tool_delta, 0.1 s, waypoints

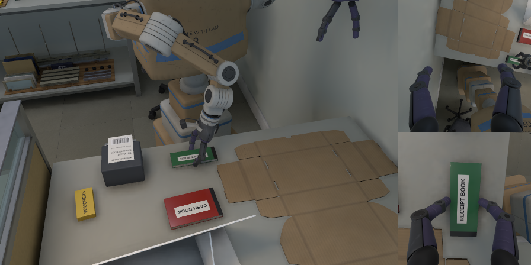R -34 815 786, -33 94 -7, -20 0 98, 53, tips 0 -35 146, 0 35 146. L 404 482 949, -4 95 -31, -88 -18 -44, 126, tips 0 75 146, 0 -74 147. Base. Camera 832, -1 67 74, 100 2 0

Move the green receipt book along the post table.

R518487478499500501485t500517497i500475494 L500500500500501500500i500500500 B500500500
